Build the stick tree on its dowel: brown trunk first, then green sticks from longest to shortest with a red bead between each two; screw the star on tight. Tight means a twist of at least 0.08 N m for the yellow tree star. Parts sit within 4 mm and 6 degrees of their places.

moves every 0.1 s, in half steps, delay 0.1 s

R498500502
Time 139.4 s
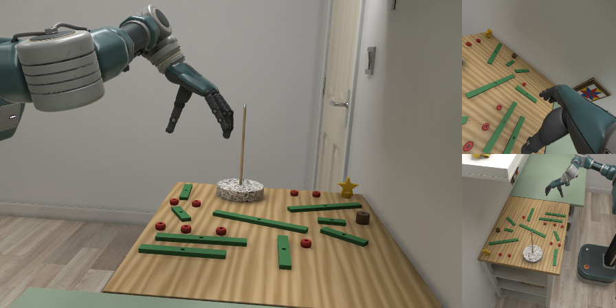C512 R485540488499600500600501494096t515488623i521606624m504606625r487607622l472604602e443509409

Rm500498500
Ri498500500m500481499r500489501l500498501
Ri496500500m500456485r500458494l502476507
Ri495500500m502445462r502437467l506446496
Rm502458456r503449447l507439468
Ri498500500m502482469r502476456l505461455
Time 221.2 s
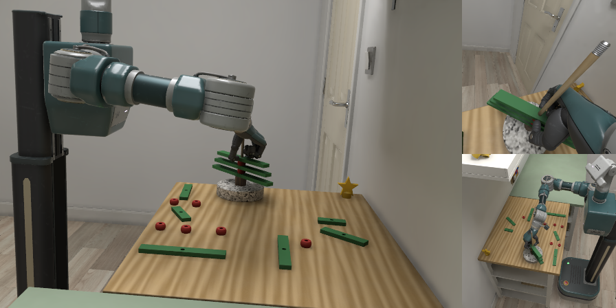C512 R511577585482596521576500566014t517526606i518566608m507544567r490541560l478541554e499524475

Ri499505500m500499505r500498503l501498503
R500498502t500499500m500500505r500499503l501499503
R507490493r500500502
R515480478r500500502l500500502
R510470457498492500500m500500501r500500502
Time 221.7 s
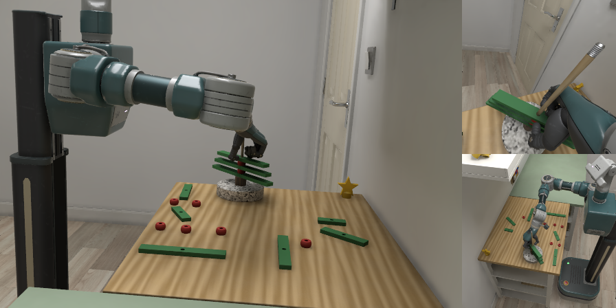C512 R512576585482596521575500566021t516521607i517572608m507544573r490540564l479539558e499524474

R494468441498480500500e479466436
R468478439500468500500
R441496447500462500500
R424524453500462502500
R418546454500464502500
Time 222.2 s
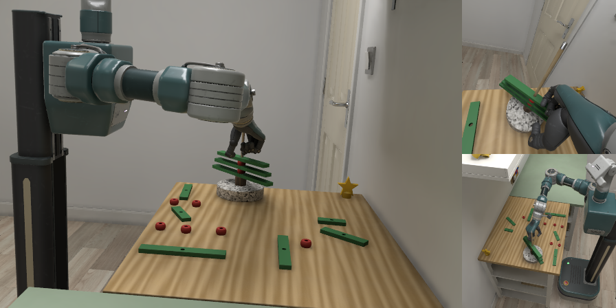C512 R506571570479596516559499581022t516521607i517573608m507544574r490540566l478539559e494519461

R418566454500468502500
R420574454498472500500e470534459
R427578459498478500500e471534463
R436576465500482500500
R451564473500486502500
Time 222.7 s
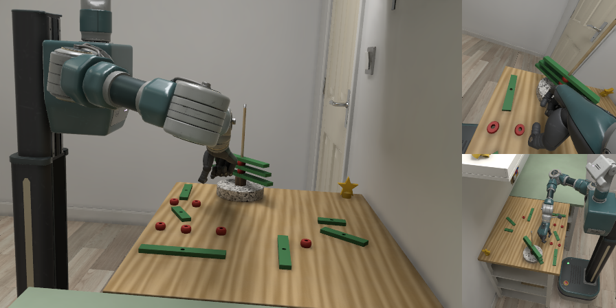C512 R487589558475596510538500592022t516521607i517572608m507544574r490540566l478539559e486526449

R466542481500490502500
R483522491
R490510499
R496504501
hold
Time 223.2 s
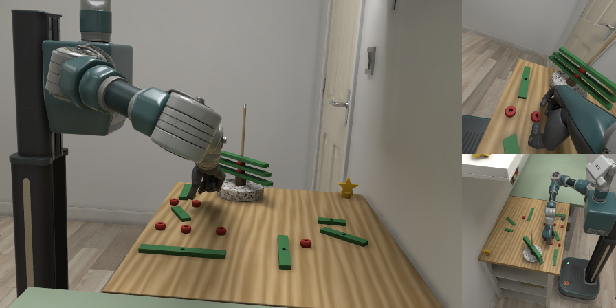C512 R481597554474596509533500594022t516521607i517573608m507544574r490540566l478539559e482532446

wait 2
R501510506
R503520510
R501530510
R499528506500498498500
R498522502
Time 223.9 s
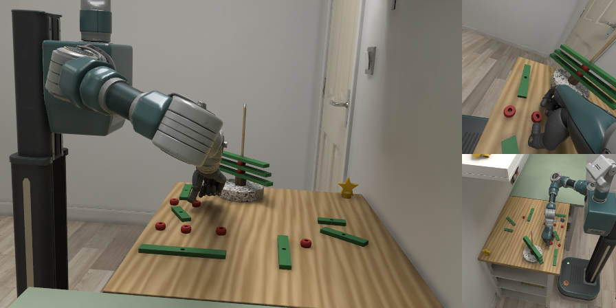C512 R481600556474596509533500594022t516521607i517573608m507544574r490540566l478539559e483535447

R498514502t500503500i500497500
R498510502t501505500i501495500
Ri501495500
Ri501495500
Ri500495500
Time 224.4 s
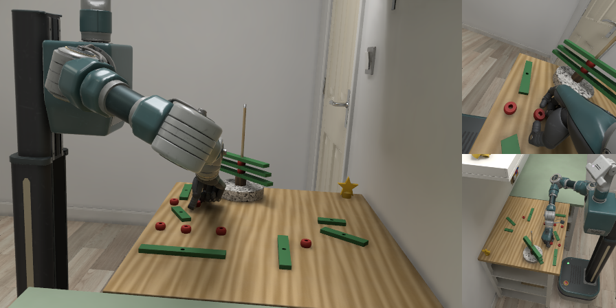C512 R481604556474596509532500595015t517525607i517568608m507544574r490540566l478539559e483537448

Rt500501500i500495500
Rt500502500i500495500
Rt500504500i501495500
Rt500504500i501495500
Rt500501499i500498499
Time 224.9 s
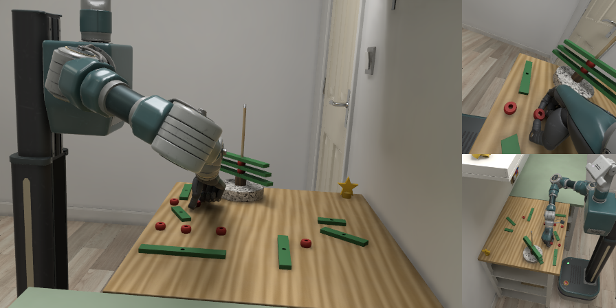C512 R481604556474596509532500595010t517528607i518562608m507544574r490540566l478539559e483537448

R500490502t500503498i500497497m500500497r500500498l501501498
R502470502498502500500r500500497
R516448502498508500500t501504498i501495498m500500497l501500497
R536432505500516500500m500500497r500500497l500500498e507458495
R562428507500524500500t500503499m500500497r500500497l500500498e508454497
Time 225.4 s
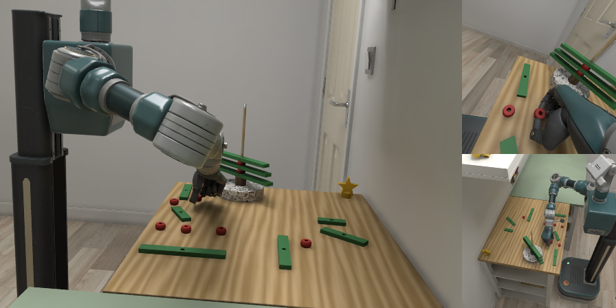C512 R483599556475596509534500594008t517530606i518562608m507544571r490540563l479540557e483534447

R581428510500530500500m500500497l500500498e511458506
R585426516500534500500m500500497r500500497l501501498e514462512
R577418525500532500500e520456517
R564408533500526498500m500500497r500501498l500501498
R555402540500522498500
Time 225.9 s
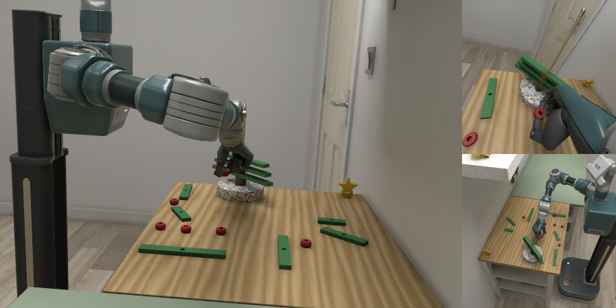C512 R501580559477596515556500583008t518530607i518562608m507544567r490540559l479540554e487523449

R544400545500520500500
R538398546500516500500m500501499r500501499
R531396549498514498500e523438548
R527394550498512498500e519434547
R523396550500512498500e515438549
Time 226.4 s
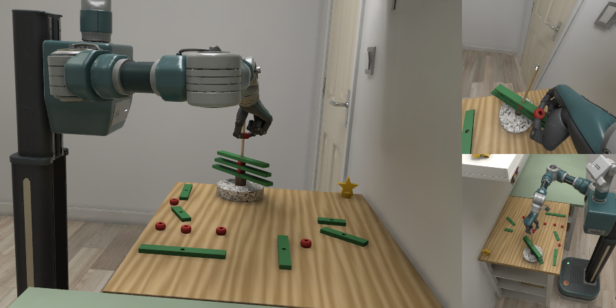C512 R513555569480596519569500573008t518530607i518562608m507545564r490541558l479541553e493510460

R521402548500510500500e511444548
R519418539500508500500
R514442530500506500500
R508466517500504498500
R501484508
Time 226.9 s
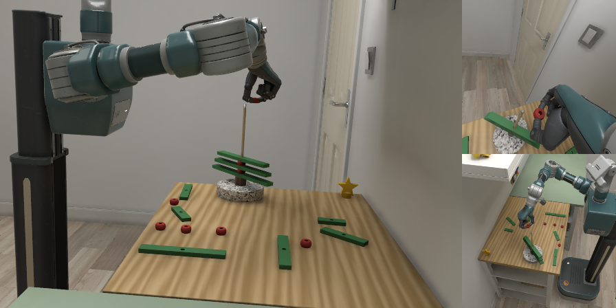C512 R518533580482596520574500567008t518530607i518562608m507545564r490541558l479541553e496497471

R499494504
hold
hold
R482506512
R467512519
